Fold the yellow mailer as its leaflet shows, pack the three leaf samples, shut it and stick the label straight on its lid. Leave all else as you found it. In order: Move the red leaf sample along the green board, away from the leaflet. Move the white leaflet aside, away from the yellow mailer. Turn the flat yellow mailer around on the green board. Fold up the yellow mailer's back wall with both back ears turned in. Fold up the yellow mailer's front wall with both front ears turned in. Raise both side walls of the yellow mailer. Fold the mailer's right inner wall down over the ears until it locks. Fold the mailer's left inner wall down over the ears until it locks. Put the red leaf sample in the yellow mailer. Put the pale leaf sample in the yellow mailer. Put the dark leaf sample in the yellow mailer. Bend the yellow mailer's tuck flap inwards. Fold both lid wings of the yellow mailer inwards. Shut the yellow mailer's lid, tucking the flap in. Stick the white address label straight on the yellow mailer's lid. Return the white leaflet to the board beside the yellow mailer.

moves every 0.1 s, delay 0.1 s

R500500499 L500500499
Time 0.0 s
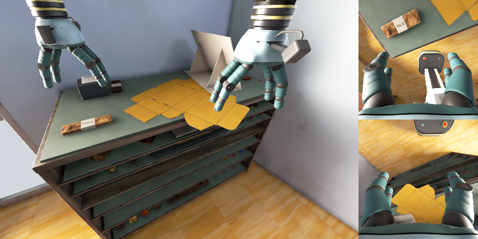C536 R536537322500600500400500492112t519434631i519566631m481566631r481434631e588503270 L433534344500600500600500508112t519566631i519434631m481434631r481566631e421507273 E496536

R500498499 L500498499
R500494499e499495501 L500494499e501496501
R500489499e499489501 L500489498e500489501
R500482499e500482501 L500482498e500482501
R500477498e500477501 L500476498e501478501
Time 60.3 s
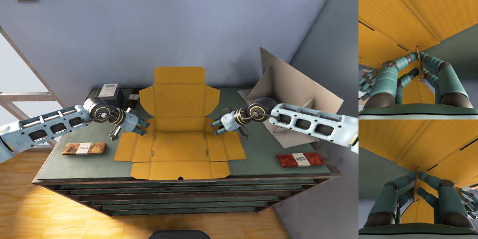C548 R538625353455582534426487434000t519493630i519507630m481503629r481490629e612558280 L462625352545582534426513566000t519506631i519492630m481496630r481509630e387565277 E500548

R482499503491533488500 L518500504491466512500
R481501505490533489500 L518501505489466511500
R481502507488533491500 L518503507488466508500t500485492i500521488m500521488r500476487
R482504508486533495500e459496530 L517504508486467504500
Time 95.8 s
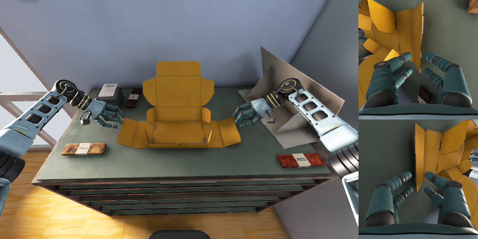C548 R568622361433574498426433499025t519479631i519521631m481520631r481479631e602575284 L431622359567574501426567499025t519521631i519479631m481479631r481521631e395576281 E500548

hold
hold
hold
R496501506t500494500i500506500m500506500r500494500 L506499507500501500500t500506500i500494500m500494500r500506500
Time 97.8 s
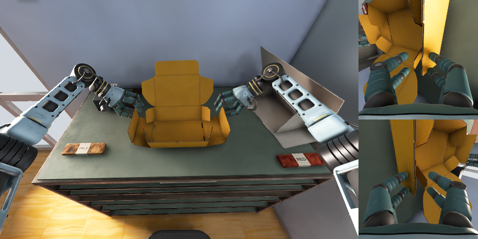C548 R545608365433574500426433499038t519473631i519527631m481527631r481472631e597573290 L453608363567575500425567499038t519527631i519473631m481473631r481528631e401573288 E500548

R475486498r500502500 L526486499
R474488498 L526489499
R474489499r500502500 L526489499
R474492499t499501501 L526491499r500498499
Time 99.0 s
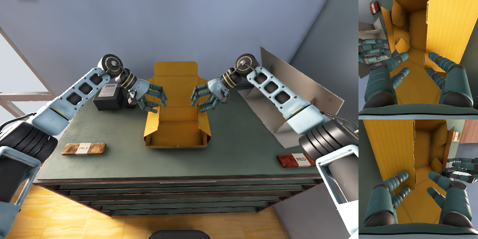C548 R518601364433574499426433499038t518473632i519527631m481527631r481473631e587571296 L480601364567575500425567499038t519527631i519473631m481473631r481526631e411572295 E500548

R491503499 L509503499
R506499498 L494498499t500499500
R520495498t500499500r500499500 L481494499
R529492499 L472492498
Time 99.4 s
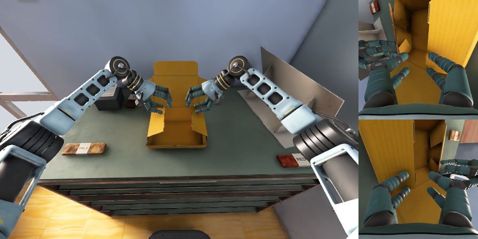C548 R514602364433574499426433499037t519474631i519527631m481527631r481474631e585572296 L484602364567575500425567499038t519527631i519473631m481473631r481527631e413572295 E500548

R532491499 L468492498r500501501
R532494499 L468495498t499501501
R532498499r500499500 L468498499
R531501499 L468500499
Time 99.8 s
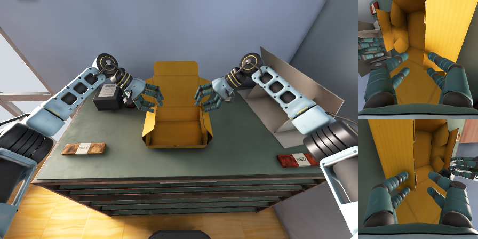C548 R525600365433574500426433499038t519473631i519527631m481527631r481473631e590571294 L474600363567574501426567499037t519526631i519473631m481473631r481527631e408571293 E500548

R531502499 L469502499t500501500
R530504499 L470504499
R528506499 L471507498
R527508499 L472508499
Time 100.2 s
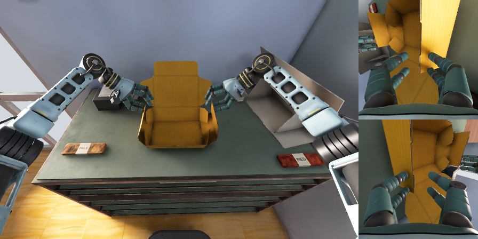C548 R535601365433574500426433499038t519473631i519527631m481527631r481473631e595571292 L463601363567574500426567499038t518527632i519473631m481473631r481528631e404571290 E500548

R526508499 L474509499
R518506499 L482506498
R510503499 L491503498
hold
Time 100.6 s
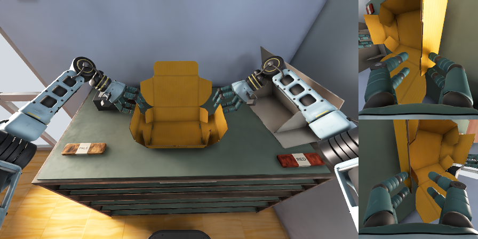C548 R544603365433574500426433499038t519473631i519527631m481527631r481472631e597571290 L455603363567574500426567499038t518527631i519473631m481473631r481528631e401571288 E500548

hold
hold
R505490498t500505500i500495500m500495500r500505500 L495490499t500495500i500505500m500505500r500494500
R510480497 L490480499
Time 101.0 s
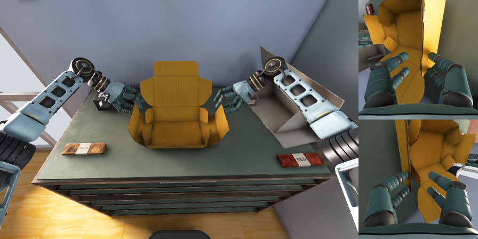C548 R544604365433574499426433499038t519473631i519527631m481527631r481473631e597571290 L454604363567574500426567499038t518527631i519473631m481473631r481528631e401571288 E500548

R507473494499500498500t500505500i500495500m500495500r500505500 L492472497t500498499i500501500m500502499r500498499
R499475489498499495500t500505500i500495500m500495500r500505500 L499471493500500502500t500491497i500513497m500514496r500487496
R485488478493497485500t500505500i500495500m500495500r500505500 L515479486500500513500t500484494i500522492m500523491r500477491
R474502467488495475500t500505500i500495500m500495500r500505500 L528491479500500526500m500521492
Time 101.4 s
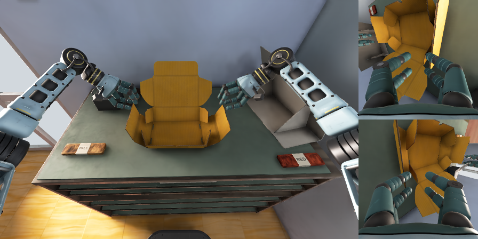C548 R546596363436577498423436500025t519480631i519521631m481521631r481479631e599568290 L452595362566575501425566499021t518519630i519482630m481482629r481518630e399568288 E500548

R468516458485494468500t500505500i500495500m500495500r500505500 L535506474500500536500t500507503i500492503m500491503r500509503
R476515467488495475500t500505500i500495500m500495500r500505500 L526510480500500529500
Rt500505500i500495500m500495500r500505500 Li500485505m500486505r500514505
R496503492t500505500i500495500m500495500r500505500 L504502495
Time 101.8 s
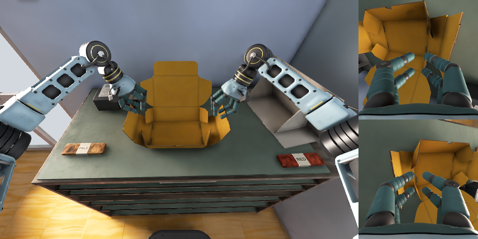C548 R537600351462591483408462502013t519486631i519515631m481515631r481485631e595565294 L461597356537593500407537499022t518520631i519482630m481482630r481518630e401564291 E500548

Rt500505500i500495500m500495500r500505500
R500500498t500505500i500495500m500495500r500505500
Rt500505500i500495500m500495500r500505500
R498502495499499497500t500505500i500495500m500495500r500505500 L502503498500500503500
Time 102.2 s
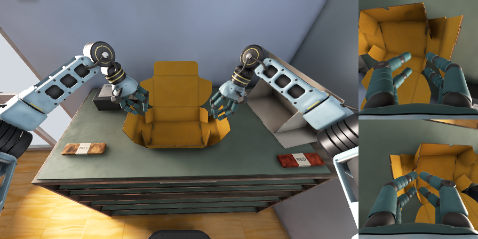C548 R537601350464591481407464502001t519492631i519509631m481509631r481490631e594564294 L461597355534594500406534499028t518522632i519478631m481478631r481521631e402563292 E500548

R493509484495498488500i500495500m500495500r500505500 L507513495500500512500
R488516472491496478500t500504498i500493497m500493497r500506497 L513524492500500521500
R484521465488495472500t500505498i500493497r500506497e473492515 L516532490500500526500
R485520466489495472500i500493497m500494497e472488515 L516531491500499526500
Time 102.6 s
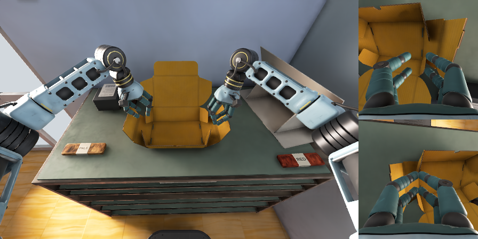C548 R535604344479594474402479501000t519495631i519507632m481506631r481493631e591564296 L464603353520598500402520499028t518522632i519478631m481478631r481522631e405563294 E500548

R491513476492496481500e480487511 L511520493501499518500
R496506487496498490500e488494506 L505509496
Re494498503
Rt500504498i500494497r500505498
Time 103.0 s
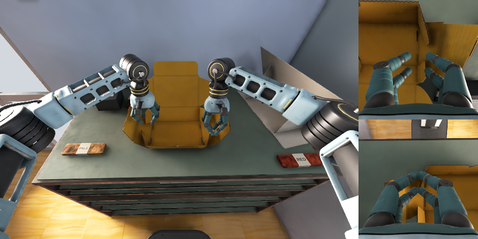C548 R532609337500594466400500498000t519495631i519507632m481506631r481493631e585561299 L467609352500600500400500498028t518522632i519478631m481478631r481522631e412563297 E500548

Rt500503498m500495498
hold
R500504499
R499511499r500504498e498498501
R499514503i500495498e495498502
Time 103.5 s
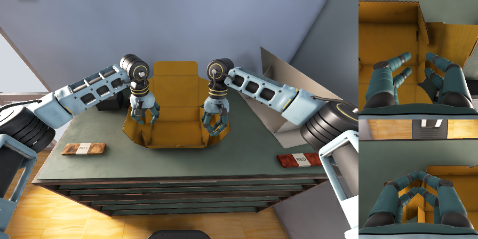C548 R532610337501594466400500498000t519495631i519507631m481506631r481493631e584561299 L467609352500600501400500498028t518522632i519478631m481478631r481522631e412563297 E500548

R499513508e491496504
R500510513t500503499m500496498e488501504 L500500499
R500509515e485502505
R500497512
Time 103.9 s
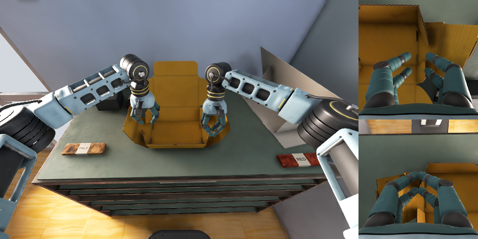C548 R532614340501594465400500498000t519494631i519507631m481505631r481493631e582560300 L467609352500600501400500498028t518522632i519478631m481478631r481522631e412563297 E500548

R500481507501500500500
R500475512508500500500t500502499i500496498
R500482523517500500500
R500491534525500501500
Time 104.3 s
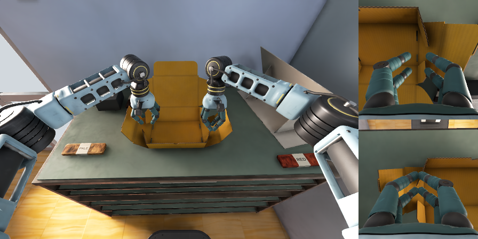C548 R532610344500595470400500498000t519494631i519507631m481506631r481493631e580558301 L467610352500600500400500498028t518522632i519478631m481478631r481522631e412563297 E500548

R500497541528500501500r500503499
R500498543530500501500
R500499543531500500500i500496498m500497498r500503498
R500499542531500500500
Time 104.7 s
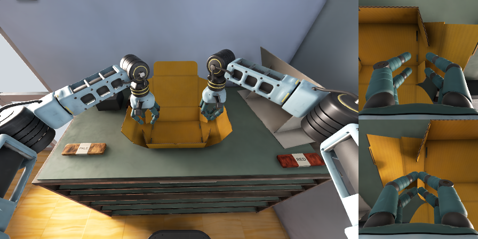C548 R532609359500600501400500499000t519494631i519507631m481506631r481493631e582556301 L467610352500600500400500498028t518522632i519478631m481478631r481522631e412563297 E500548

R500499542531500501500
R500504533524500501500
R500511519
R500514499
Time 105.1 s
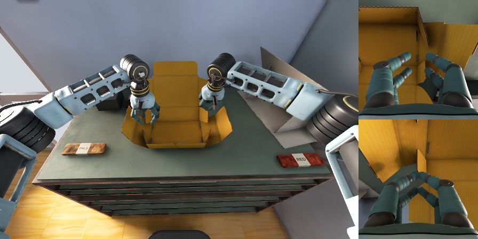C548 R532609373499595531400500499000t519494631i519507631m481506630r481493630e585556300 L467610352500600501400500498028t518522632i519478631m481478631r481522631e412563297 E500548

R500513483r500503499
R501511474
R501513471t500503498i500494497m500495498r500505498
R501512477t500511494i500483490m500483491r500517491
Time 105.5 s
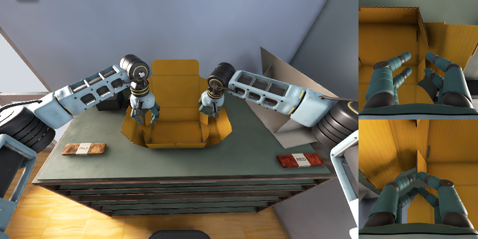C548 R532613368499594534400500499000t519494631i519507631m481506630r481493630e588558298 L467610352500600501400500498028t518522632i519478631m481478631r481522631e412563298 E500548

R500508486t500510495i500485492m500485493r500514493
R500503494500500500500t500505498i500492497m500492497r500507497
hold
hold
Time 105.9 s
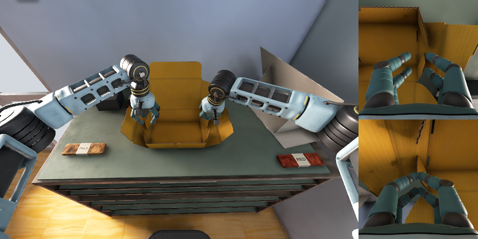C548 R532616364499594534400500499000t519495630i519506630m481505630r481494630e592559296 L467610352500600500400500498028t518522632i519478631m481478631r481522631e412563297 E500548

R500500499i500491497
Rt500506498r500508497 L499503499
Rt500507498i500490496 L494514498499499500500
Rr500509497 L490524497
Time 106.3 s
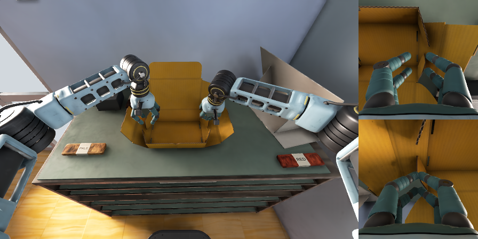C548 R532616364499594534400500499000t519495630i519506631m481505631r481494630e592559296 L466610352500600500400500498028t518522632i519478631m481478631r481522631e412563298 E500548

Rm500491497 L490530497
L494530497
L498529498
Rm500491496 L500525499
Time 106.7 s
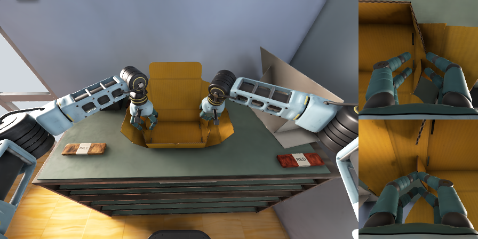C548 R532616364499594534400500499000t519495631i519507631m481505631r481494631e592559296 L464620351500600499400500497028t518522632i519478631m481478631r481522631e411567296 E500548

L501517499
hold
hold
L500500499
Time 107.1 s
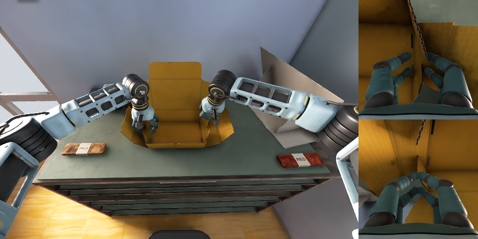C548 R532616364499594534400500499000t519495631i519507631m481505631r481494631e592559296 L464626351500600499400500497028t518522632i519478631m481478631r481522631e411569296 E500548

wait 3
L503501499t500494500i500505500m500505500r500495500
L505502499
L508503499t500494499m500505500r500495500
L509503499t500494499i500505500m500505500r500495500
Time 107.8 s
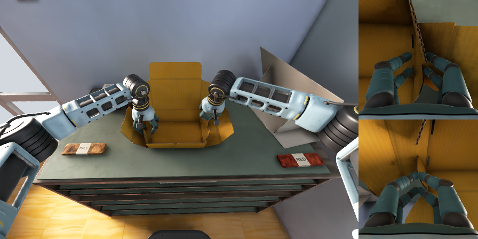C548 R532616364499594534400500499000t519495631i519507631m481505631r481494631e592559296 L464626351500600500400500497021t518518632i519481631m481481631r481519631e412570296 E500548

L509503499t500494500i500505500m500505500r500495500
L508503500i500505500m500505500r500495500
L507502500t500495500i500505500m500505500r500495500
L505502499t500494500i500505500m500505500r500495500
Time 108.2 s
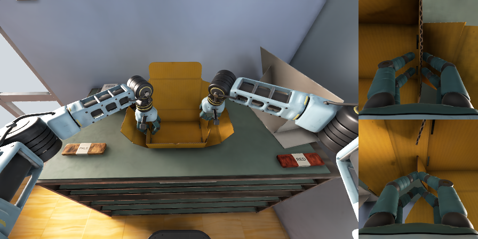C548 R532616364499594534400500499000t519495631i519507631m481505631r481494631e592559296 L467627351500600500400500497009t518512631i519486631m481487631r481514631e414570297 E500548

Lt500494500i500505500m500505500r500494500
L501500499t500495500i500505500m500505500r500494500
Lt500499500i500501500m500503500r500496500
Lt501496497i500506497m500505497r500495497
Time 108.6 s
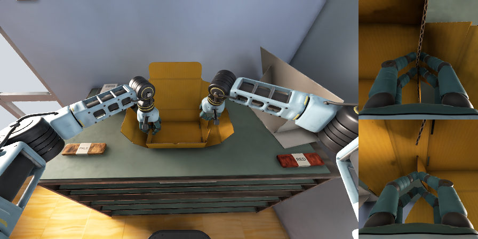C548 R532616364499594534400500499000t519495631i519507631m481505631r481494631e592559296 L469628351500600500400500497000t518507632i519490632m481492631r481509632e415571297 E500548

Lt501493496i500511495m500510495r500490495
Lt500491495i500514493m500513493r500487493
Lm500512494r500488494
R500491500t500503498i500493497m500494497r500506497
R501475500t500491501i500506500m500507500r500493500
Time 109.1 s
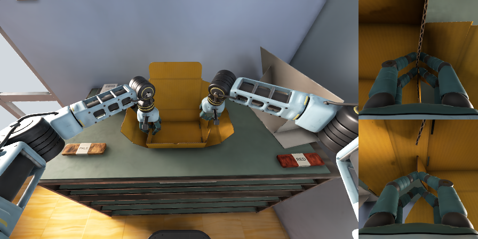C548 R532616364499594534400500499000t519495631i519507631m481505631r481494631e592559296 L469628351500600500400500497000t518506631i519492631m481493631r481507631e415571297 E500548

R506460500500500505500t500480500i500520500m500521500r500479500
R514453500499499513500t500476500i500525500m500526500r500475500
R527456501499499523500t500482500r500481500
R542464501498498530500
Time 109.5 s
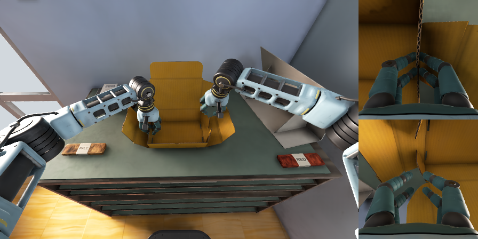C548 R534605364494594534400495498028t519478631i519521632m481521632r481478631e595556295 L469628351500600500400500497000t518506630i519492631m481493631r481507631e415570297 E500548

R554479499497498535500
R560495496496497536500
R558513493495498535500
R550531489495497533500
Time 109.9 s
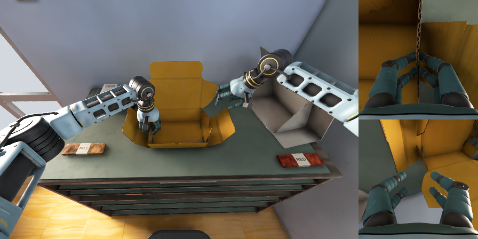C548 R548597364459586530409458497047t519469631i519532631m481532631r481468631e610559282 L469628351500600500400500497000t518506630i519492631m481493631r481507631e414571297 E500548

R536534489496498526500
R521524493498499516500
hold
hold
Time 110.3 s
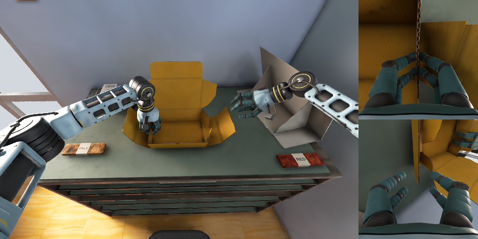C548 R561606361433570524427432497047t519468631i519532631m481532631r481468631e615566272 L468628351500600500400500497000t518506630i519492631m481493631r481507631e414571297 E500548

hold
hold
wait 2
R498499498
R497500498
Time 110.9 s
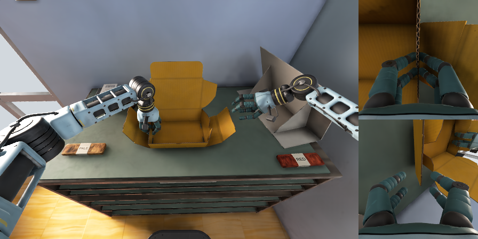C548 R562607361432569524428430498047t519468631i519532631m481532631r481468631e616566272 L469628351500600500400500497000t518506630i519492631m481493631r481507631e414571297 E500548

hold
hold
R499499499
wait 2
R509512500500500502500
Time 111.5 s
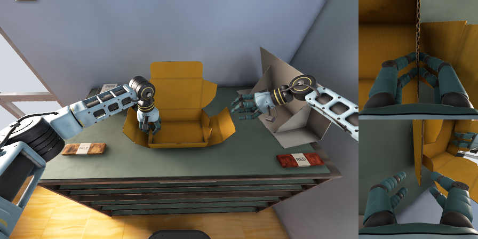C548 R562607361432569524428431498047t519468631i519532631m481532631r481468631e616566272 L469628351500600500400500497000t518506630i519492631m481493631r481507631e414571297 E500548

R515525500500500503500
R508532500
R494529500 Lt500493497
R479514499
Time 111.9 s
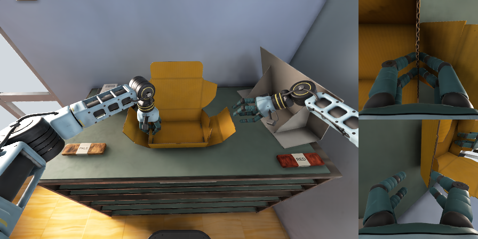C548 R565613361430568524430429498047t519468631i519532631m481532631r481468631e615569272 L469628351500600500400500497000t518506630i519492631m481493631r481507631e414571297 E500548

R471498498500500498500
R466485497500500497500
R464478498501501496500
R462476498501501492500
